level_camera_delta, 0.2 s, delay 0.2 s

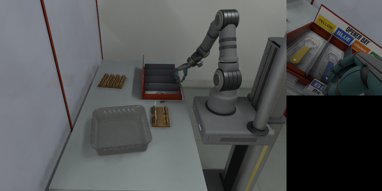R 228 674 1183, -9 98 -19, -98 -5 18, 14, tips 13 26 105, 20 53 106, 6 53 106. Base. Camera 731, 0 55 83, 100 0 0

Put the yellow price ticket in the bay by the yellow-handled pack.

R476464463497446499499t500500500i499500501m500500500 B500500500
